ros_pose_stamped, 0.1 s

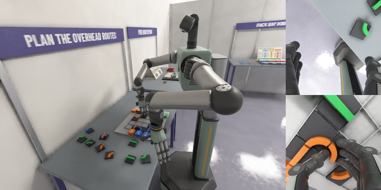R 433 -76 858, -4 5 -100, -53 85 6, 20, tips 0 -18 144, 23 15 146, 0 20 147, -23 15 146. L 276 462 962, -3 4 -100, 48 -88 -5, 126, tips 0 76 145, 23 -74 147, 0 -74 147, -23 -74 147. Base. Camera 253 1017 1550, 14 -90 -41, -99 -13 -6
right_pose: {position: {x: 0.4332, y: -0.0761, z: 0.8580}, orientation: {x: 0.275, y: -0.961, z: -0.030, w: 0.012}}
right_gripper: {position: 0.0204}
right_thumb: {thumb_x: 0.0000, thumb_y: -0.0176, thumb_z: 0.1437}
right_index: {index_x: 0.0230, index_y: 0.0154, index_z: 0.1461}
right_middle: {middle_x: 0.0000, middle_y: 0.0205, middle_z: 0.1467}
right_ring: {ring_x: -0.0230, ring_y: 0.0151, ring_z: 0.1465}
left_pose: {position: {x: 0.2763, y: 0.4621, z: 0.9623}, orientation: {x: -0.969, y: -0.247, z: 0.010, w: 0.025}}
left_gripper: {position: 0.1261}
left_thumb: {thumb_x: 0.0000, thumb_y: 0.0757, thumb_z: 0.1449}
left_index: {index_x: 0.0230, index_y: -0.0741, index_z: 0.1465}
left_middle: {middle_x: 0.0000, middle_y: -0.0741, middle_z: 0.1465}
left_ring: {ring_x: -0.0230, ring_y: -0.0741, ring_z: 0.1465}
base: {forward: 0.0000, left: 0.0000, turn_left: 0.000}

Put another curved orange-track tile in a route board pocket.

right_pose: {position: {x: 0.4329, y: -0.0759, z: 0.8613}, orientation: {x: 0.275, y: -0.961, z: -0.030, w: 0.013}}
right_gripper: {position: 0.0346}
right_thumb: {thumb_x: 0.0000, thumb_y: -0.0306, thumb_z: 0.1447}
right_index: {index_x: 0.0230, index_y: 0.0215, index_z: 0.1461}
right_middle: {middle_x: 0.0000, middle_y: 0.0225, middle_z: 0.1467}
right_ring: {ring_x: -0.0230, ring_y: 0.0214, ring_z: 0.1465}
left_pose: {position: {x: 0.2763, y: 0.4622, z: 0.9622}, orientation: {x: -0.969, y: -0.247, z: 0.010, w: 0.026}}
left_thumb: {thumb_x: 0.0000, thumb_y: 0.0727, thumb_z: 0.1449}
left_index: {index_x: 0.0230, index_y: -0.0711, index_z: 0.1465}
left_middle: {middle_x: 0.0000, middle_y: -0.0711, middle_z: 0.1465}
left_ring: {ring_x: -0.0230, ring_y: -0.0711, ring_z: 0.1465}
